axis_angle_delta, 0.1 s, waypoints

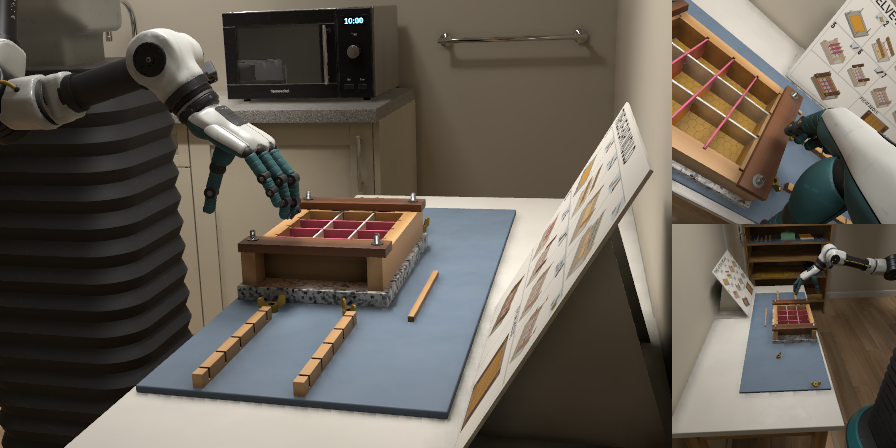R 499 -432 135, 0 -1 -100, 100 -1 0, 96, tips 15 -12 123, 21 106 124, 4 104 125, -13 103 122, -28 100 104. Base. Camera 912 -1487 387, -26 93 -24, 96 26 -4

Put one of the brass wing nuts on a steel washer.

position: 0.2 -0.2 0.0; rotation: 0.93 -0.37 0.05 0.4; thumb: 0.0 0.9 0.0; index: 0.0 -0.6 0.1; middle: 0.0 -0.5 0.0; ring: 0.0 -0.3 -0.1; little: 0.1 -0.2 0.1
base: 0.0 0.0 0.0
